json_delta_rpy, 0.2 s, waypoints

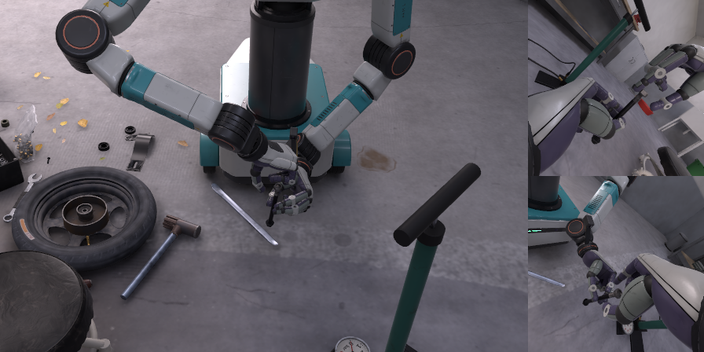R 446 -38 335, -2 1 -100, -39 92 1, 22, tips 15 19 122, 15 75 123, 7 36 87, -9 31 78, -18 32 70. L 442 -32 267, 64 -76 -2, -76 -64 -1, 6, tips 16 -37 122, 23 -59 122, 6 -56 123, -8 -29 64, -17 -31 56. Camera 1444 -141 1216, -76 6 -65, 5 100 4

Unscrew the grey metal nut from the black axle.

{"right": {"position": {"x": -1.7, "y": 1.3, "z": 1.5}, "rotation": {"roll": 0.5, "pitch": 0.1, "yaw": -24.5}, "thumb": {"thumb_x": 0.1, "thumb_y": -0.1, "thumb_z": 0.0}, "index": {"index_x": -0.1, "index_y": 0.0, "index_z": 0.0}, "middle": {"middle_x": 0.0, "middle_y": 0.0, "middle_z": 0.1}, "ring": {"ring_x": -0.1, "ring_y": -0.1, "ring_z": -0.7}, "little": {"little_x": 0.5, "little_y": 0.0, "little_z": 0.1}}, "left": {"position": {"x": 0.0, "y": 0.0, "z": 0.1}, "grip": 0.00, "thumb": {"thumb_x": 0.5, "thumb_y": -9.3, "thumb_z": -3.2}, "index": {"index_x": -0.5, "index_y": 3.7, "index_z": -0.9}, "middle": {"middle_x": -0.7, "middle_y": 6.0, "middle_z": -2.5}, "ring": {"ring_x": -0.1, "ring_y": -0.2, "ring_z": -1.3}, "little": {"little_x": 1.0, "little_y": 0.0, "little_z": 1.4}}}
